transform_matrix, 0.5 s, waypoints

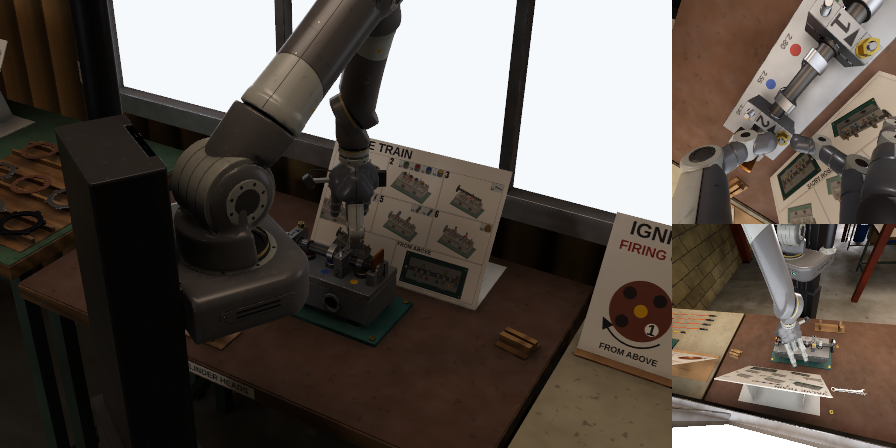R 429 265 155, -4 -9 -99, 41 90 -10, 15, tips 0 -20 158, 30 124 157, 0 18 160, -30 125 157. Base. Camera -316 -1042 1078, 41 76 -51, 88 -47 0
matrix: -0.909 0.413 -0.044 0.429 0.416 0.905 -0.094 0.265 0.001 -0.103 -0.995 0.155; gripper: 0.015; thumb: 0.000 -0.020 0.158; index: 0.030 0.124 0.157; middle: 0.000 0.018 0.160; ring: -0.030 0.125 0.157
base: 0.000 0.000 0.000

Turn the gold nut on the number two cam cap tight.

matrix: -0.908 0.418 -0.045 0.429 0.420 0.903 -0.094 0.265 0.001 -0.104 -0.995 0.155; gripper: 0.005; thumb: 0.000 -0.019 0.158; index: 0.030 0.124 0.156; middle: 0.000 0.009 0.160; ring: -0.030 0.124 0.157
